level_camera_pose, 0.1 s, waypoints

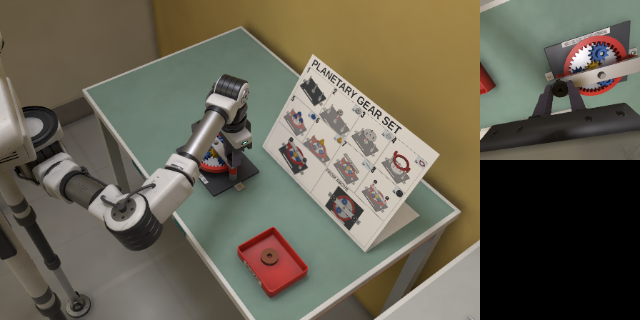R -16 976 854, 0 100 0, -52 0 85, 28. Base. Camera 1932, 0 76 65, 100 0 0
R496744463500600500448500585028 B500500500

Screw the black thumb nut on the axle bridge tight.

R496744463500600500534500594000
